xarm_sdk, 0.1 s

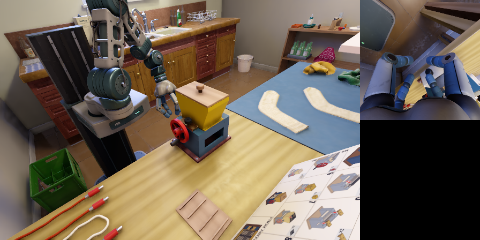R 284 227 56, 42 -9 -90, 89 -13 43, 50, tips 0 -35 157, 34 0 157, 0 35 157, -34 0 157. Base. Camera 816 -230 524, -59 55 -60, 73 68 -10
arm.set_servo_cartesian([284.0, 227.4, 56.3, 154.4, 1.4, 80.9])
arm.set_gripper_position(268)
arm.move_thumb(0.0, -34.8, 157.1)
arm.move_index(34.1, 0.0, 157.3)
arm.move_middle(0.0, 34.7, 157.3)
arm.move_ring(-34.2, 0.0, 157.1)
base.move(0.0, 0.0, 0.0)

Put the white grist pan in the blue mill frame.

arm.set_servo_cartesian([286.8, 226.5, 39.1, 152.4, 0.4, 81.2])
arm.set_gripper_position(267)
arm.move_thumb(0.0, -35.1, 157.0)
arm.move_index(34.2, 0.0, 157.3)
arm.move_middle(0.0, 35.1, 157.2)
arm.move_ring(-34.3, 0.0, 157.1)
